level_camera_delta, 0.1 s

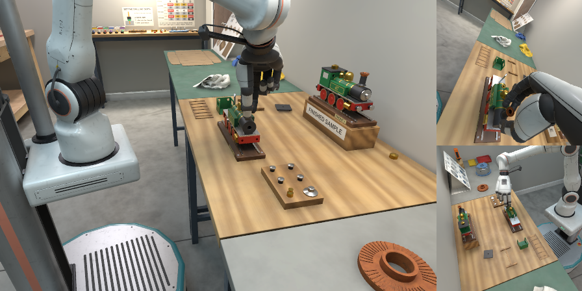R 84 275 707, 0 100 0, 18 0 98, 28, tips 21 42 176, 34 91 178, 9 91 178, -14 57 94, -30 56 84. Base. Camera 1260, 0 48 88, 100 -1 0

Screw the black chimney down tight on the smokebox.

R500500500500500500491t500505500i500495500m500495500r500500500l500500499 B500500500
